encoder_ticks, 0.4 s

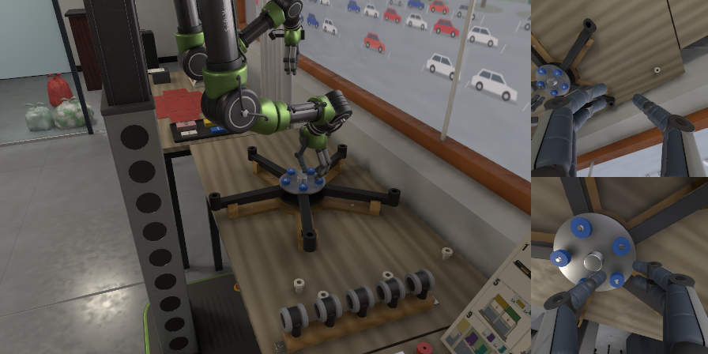R joints -19 -4 85 39 -90 77, 375 -47 132, 0 0 -100, 49 -87 0, 36, tips 0 -27 145, 12 26 146, -12 26 146. L joints 4 -4 125 -30 -92 -138, 449 298 362, 0 0 -100, 58 81 0, 36, tips 0 27 145, 12 -25 146, -12 -26 146. Torso joints 797. Base. Camera -85 -1026 740, 26 83 -50, 95 -32 -3
1833,2007,3020,2492,1020,2922,36,0,-27,145,12,26,146,-12,26,146,2089,2006,3466,1709,996,476,36,0,27,145,12,-25,146,-12,-26,146,797,0,0,2048

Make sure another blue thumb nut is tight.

1816,2120,2865,2429,902,2693,36,0,-27,145,12,26,146,-12,27,146,2089,2004,3469,1710,996,476,36,0,27,145,12,-26,146,-12,-26,146,797,0,0,2048
